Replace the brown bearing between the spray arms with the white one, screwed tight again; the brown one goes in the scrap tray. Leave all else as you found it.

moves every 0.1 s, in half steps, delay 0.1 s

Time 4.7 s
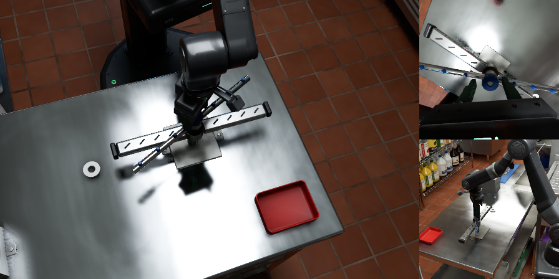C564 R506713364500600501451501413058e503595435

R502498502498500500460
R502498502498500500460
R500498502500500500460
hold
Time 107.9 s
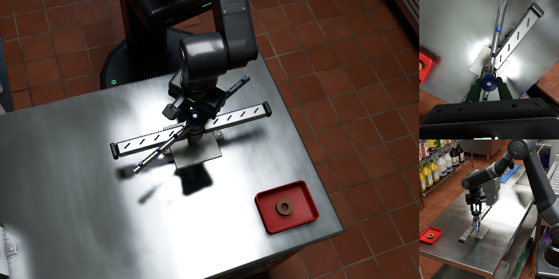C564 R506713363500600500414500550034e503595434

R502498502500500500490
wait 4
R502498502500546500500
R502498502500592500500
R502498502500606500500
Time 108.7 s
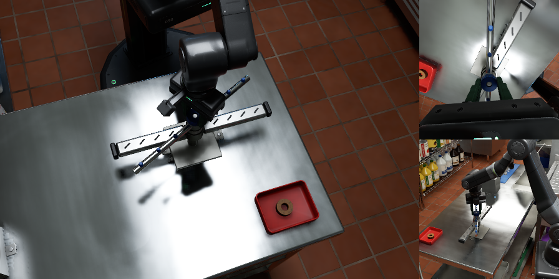C564 R506713363500600500436500576034e503595434

R502498502500608500500
R502498502500610500500
R502498502500610500500
R502498502500608500500
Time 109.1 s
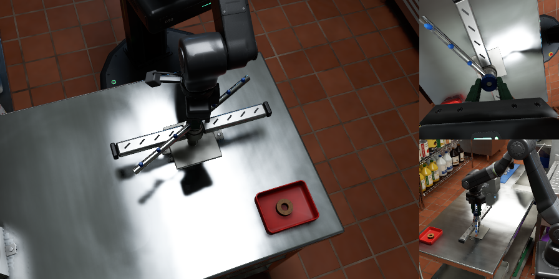C564 R506713363500600500513500599034e503595434

R502498502500608500500
R502498502500608500500
R502498502500608500500
R502498502500608500500
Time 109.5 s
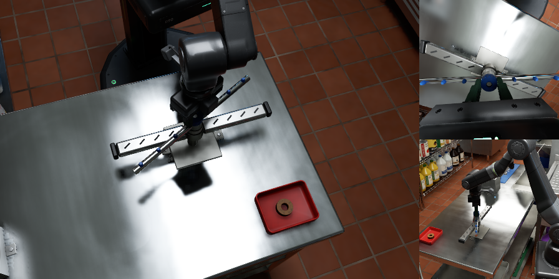C564 R506713363500600500581500558034e503595435

R502498500500610500500
R502498500500610500500
R502498500500608500500
R502498502500608500500
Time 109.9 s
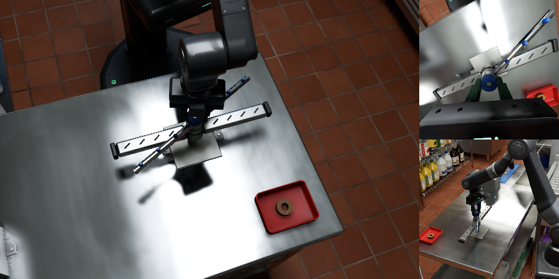C564 R506713363500600500598500480034e503595434

R502498502500608500500
R502498502500608500500
R502498502500608500500
R502498502500608500500
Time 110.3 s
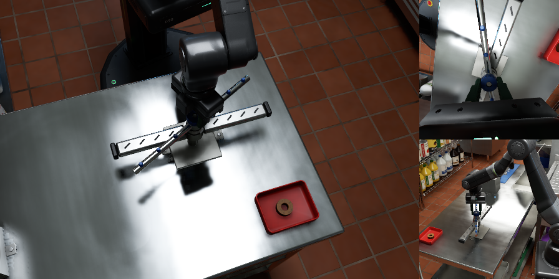C564 R506713363500600500551500414034e503595435

R502498502500606500500
R502498502500594500500
R502498502500578500500
R502498502500560500500
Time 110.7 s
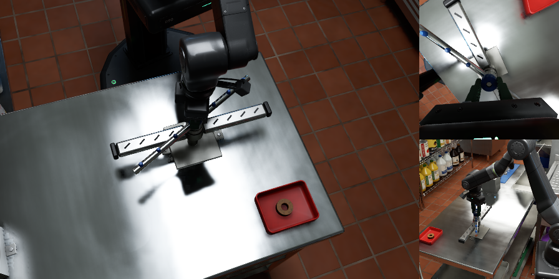C564 R506713363500600500484500401034e503595434

R502498502500546500500
R500498502500530500500
hold
R499498504500508500500
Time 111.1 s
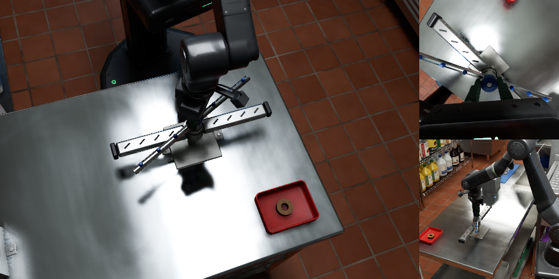C564 R506713363500600500465500406036e503595434

hold
hold
R500498502500506500526
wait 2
R500498502500504500500
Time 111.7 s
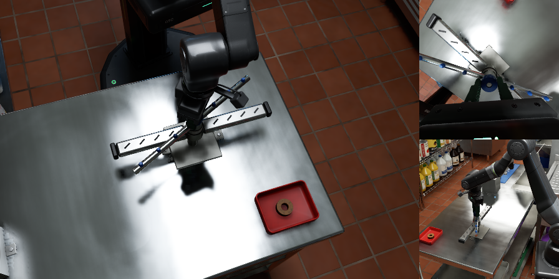C564 R506713363500600500464500407046e503595434

R500498502
hold
R500494502
R500478502
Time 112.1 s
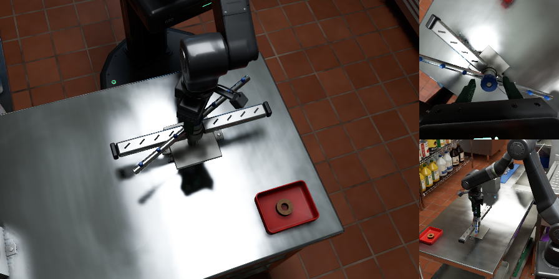C564 R506713363500600500463500407062e503595435

R499458504498500498528
R491448506493500484500
R484448509489500471500
R480454510486500465500
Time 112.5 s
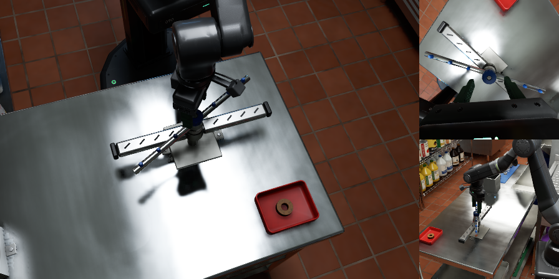C564 R505704364508600497463500407078e500592440

R482458509486500465500
R482460507486500465500
R482462509486500465500
R480462510486500465500
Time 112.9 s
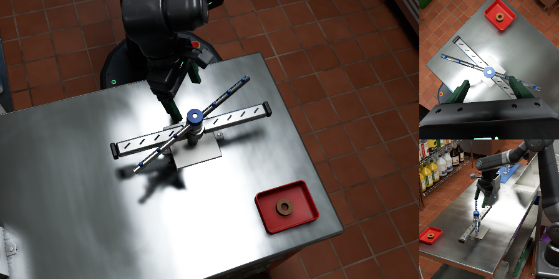C564 R500694365537592485463500407090e489586450

R477462512486500465500
R475466514488500467500
R475472512491500474500
R484484507495500485500
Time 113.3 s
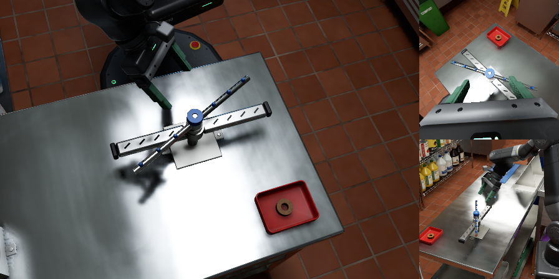C564 R495687368558578477463500407090e483585454

hold
hold
R502498502
R502498502
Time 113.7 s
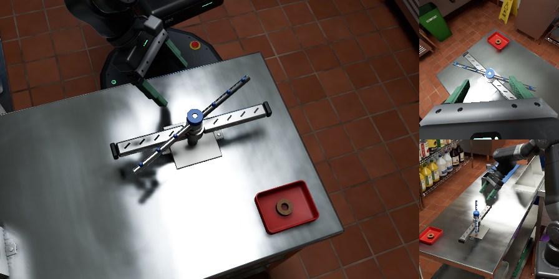C564 R494686368560577476463500407090e482585454

hold
R504498503
hold
hold
